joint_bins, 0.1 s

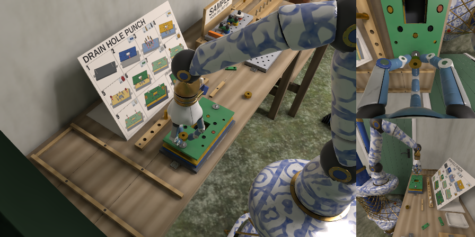R joints 1 15 18 111 -6 54 -129, 449 104 93, 0 0 -100, -86 51 0, 21, tips 0 -19 146, 16 9 146, -16 9 147. Torso joints 439. Base. Camera 166 562 768, 37 -56 -75, -82 -57 2

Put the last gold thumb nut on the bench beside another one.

129 128 127 128 128 129 127 11 128 128 128 128 128 128 128 128 128 128 128 128 128
